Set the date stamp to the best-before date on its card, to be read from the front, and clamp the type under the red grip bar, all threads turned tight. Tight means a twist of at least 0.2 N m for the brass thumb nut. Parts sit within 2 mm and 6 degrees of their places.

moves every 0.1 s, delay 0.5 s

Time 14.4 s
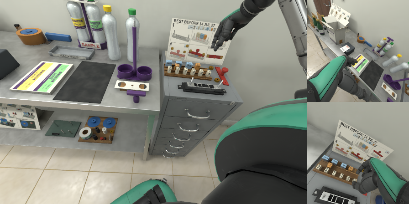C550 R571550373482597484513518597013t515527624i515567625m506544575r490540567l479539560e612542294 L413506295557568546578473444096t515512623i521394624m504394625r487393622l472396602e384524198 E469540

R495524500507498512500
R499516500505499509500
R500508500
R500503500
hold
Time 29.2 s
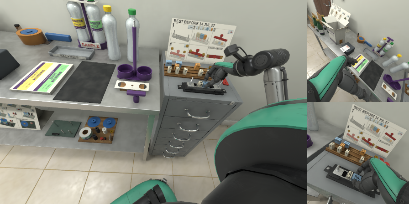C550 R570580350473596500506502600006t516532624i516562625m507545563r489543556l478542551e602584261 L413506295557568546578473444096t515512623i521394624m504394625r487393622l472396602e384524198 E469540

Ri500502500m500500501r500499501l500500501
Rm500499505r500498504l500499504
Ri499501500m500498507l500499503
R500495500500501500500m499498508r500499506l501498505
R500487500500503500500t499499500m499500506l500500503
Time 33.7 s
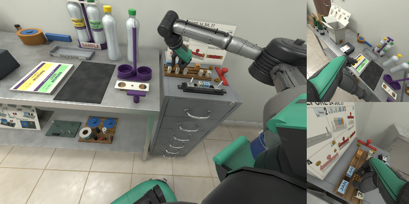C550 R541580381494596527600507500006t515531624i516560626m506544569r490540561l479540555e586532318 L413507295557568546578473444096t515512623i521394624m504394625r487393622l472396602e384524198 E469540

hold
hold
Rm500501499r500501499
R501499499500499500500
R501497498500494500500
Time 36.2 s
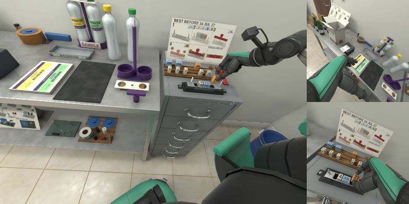C550 R578569350473596500509503600006t515531624i516560626m507545563r490543556l478542551e625538250 L413506295557568546578473444096t515512623i521394624m504394625r487393622l472396602e384524198 E469540

R499504499
R499505499501500500500
R499506499501500499500
R499505499
R499505499
R500505500
R500506500
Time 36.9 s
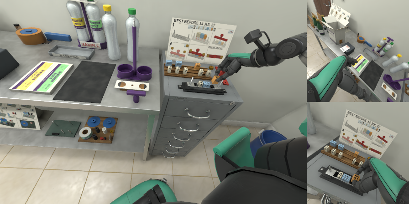C550 R578570350473596499504503600006t515531624i516560626m507545563r490543556l478542551e625538249 L413506295557568546578473444096t515512623i521394624m504394625r487393622l472396602e384524198 E469540

R500506500
R500506500
R501505500
R501505500
R500506500
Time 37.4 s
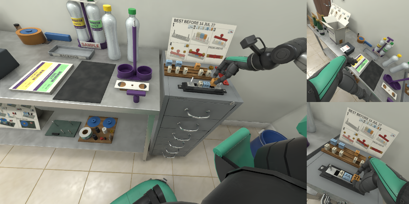C550 R577573350474596499504502600006t515531624i516560626m507545563r490543556l478542551e625538249 L413506295557568546578473444096t515512623i521394624m504394625r487393622l472396602e384524198 E469540

R500506500
R500505500
R500505500e500504499
R500504500
hold
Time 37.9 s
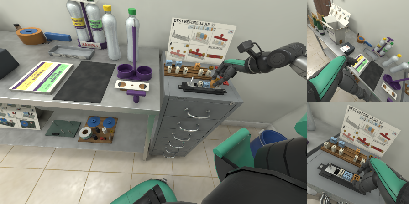C550 R578576350474596499504502600006t515531624i516560626m507545563r490543556l478542551e625538248 L413506295557568546578473444096t515512623i521394624m504394625r487393622l472396602e384524198 E469540

hold
hold
Rt501513496i502487496
Rt500504499i500496499
R500501499t500499500i500501500
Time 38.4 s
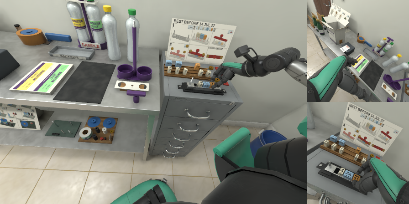C550 R578579350474596500504502600006t515531624i516560626m507545563r490543556l478542551e625539248 L413506295557568546578473444096t515512623i521394624m504394625r487393622l472396602e384524198 E469540

Rt500498500i500501500
Rt500498500i500501500
Rt500497500i500501500
R500500500t500496500i500505499m500500502r500499501l500499501
Rt500497500m500500504r500497503
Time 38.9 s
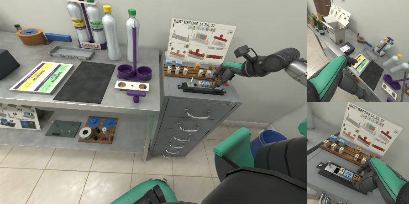C550 R578580350474596500504502600007t515531624i515562626m507545563r490543556l478542551e625539248 L413507295557568546578473444096t515512623i521394624m504394625r487393622l472396602e384524198 E469540

Rt500499500m500499504r500498506l501498505
Ri499501500m500499507l501499504
R500498500m500498505l501498504
R499490500m500499504r500500503l501499503
R497482502i500499500m500500502r500500503
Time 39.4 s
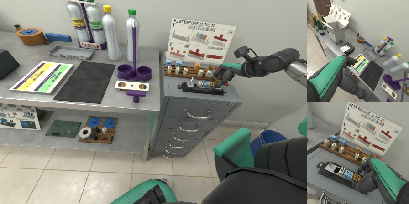C550 R577580350474596499504502600013t515526624i516566625m507545564r490542557l478541551e625539248 L413507295557568546578473444096t515512623i521394624m504394625r487393622l472396602e384524198 E469540

R485479510500500503500m500500502
R472483519500500507500m500501502r500500502l500500501
R463491525500500510500e499501535
R461498528501500511500l500500501
R461501529501500511500l500501501
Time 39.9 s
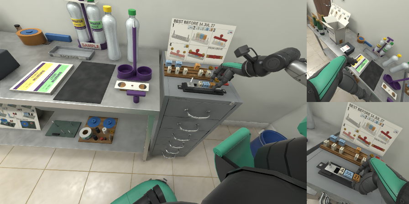C550 R577578350474596500504502600014t515526624i515568625m507542571r490540563l479538557e625539248 L413507295557568546578473444096t515512623i521394624m504394625r487393622l472396602e384524198 E469540

R461502528502499511500
R461501526502499510500
R463500525502500508500
R471500520501500506500
R481502514500500504500
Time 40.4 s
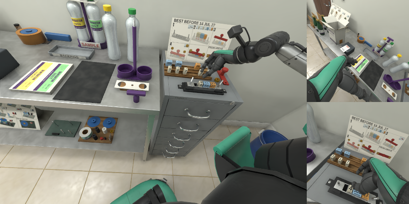C550 R563572359462593500504502600014t515526624i515567625m507543574r490540565l479538559e624538262 L413506295557568546578473444096t515512623i521394624m504394625r487393622l472396602e384524198 E469540

R491501506500500503500
hold
R501500500
hold
R500502500
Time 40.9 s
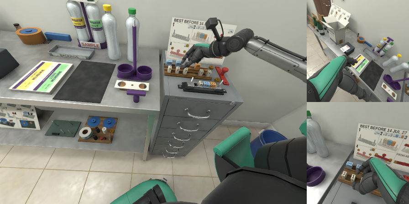C550 R543572373448585500503501600014t515526624i515567625m507543574r490540566l479539559e620534281 L413506295557568546578473444096t515512623i521394624m504394625r487393622l472396602e384524198 E469540

R500509500501500499500
R499516500t500502500i500498500
R499518500t500505500i500495500
R500515501501500500500
R501509500t500504500i500495500
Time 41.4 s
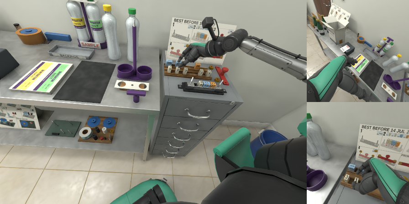C550 R541572374446584500503501600014t515526624i515567625m507543574r490540566l479539559e619534282 L413506294557568546578473444096t515512623i521394624m504394625r487393622l472396602e384524198 E469540

Rt500504500i501495500
Rt500502499i500497499
R500500500t500508497i501491497m500500499r500500499l500500499
Rt501514496i502486495m500500497r500500497l500500497
Rt502517495i503484495l501500497
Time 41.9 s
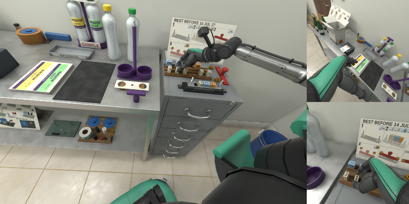C550 R541579374447585501502500600009t515530624i515564625m507543574r490540566l479539559e619534282 L413506294557568546578473444096t515512623i521394624m504394625r487393622l472396602e384524198 E469540

Rm500500497r500500497
R500498500i503484494m500500497r500500497l501501498
R500490500m500500497l500500498
R500482500m500500497r500500497l500500498
R500478499m500500497l500500498
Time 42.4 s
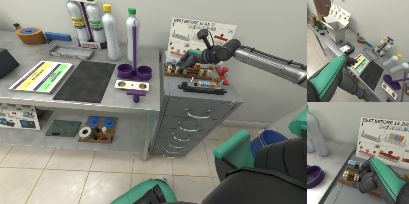C550 R541580374447585502502500600006t515531624i515561625m507544573r490540564l479539558e619534282 L413506294557568546578473444096t515512623i521394624m504394625r487393622l472396602e384524198 E469540

R500479499m500500497r500501497l500501498
R500487500
Rm500500497l500501498
Rm500501498r499501499
hold
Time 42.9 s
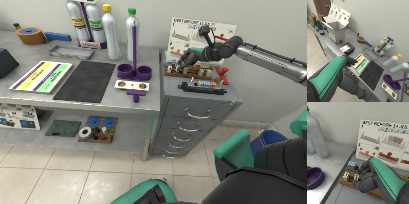C550 R541575374447585502503500600005t515531624i516561625m507544567r490540560l479540554e620533281 L413506294557568546578473444096t515512623i521394624m504394625r487393622l472396602e384524198 E469540

R501499498e501504499
R506497492m500501499r500501499l500501499e504505491
R513496484500501500500e508507481
R524495474501501500500e511508465
R533498466501501499500e511511454
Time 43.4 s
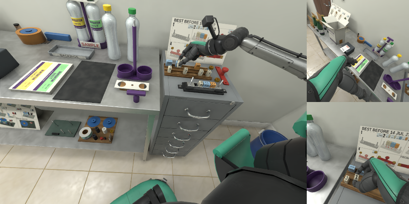C550 R541571374447585502502500600006t515531624i516561625m507544563r490541557l478541552e620533281 L413506294557568546578473444096t515512623i521394624m504394625r487393622l472396602e384524198 E469540

R534498460500502499500e509510448
R528499459e506509447
R518500466500501499500e502508457
R510503476
R504504487t503517495i502485495r500501500
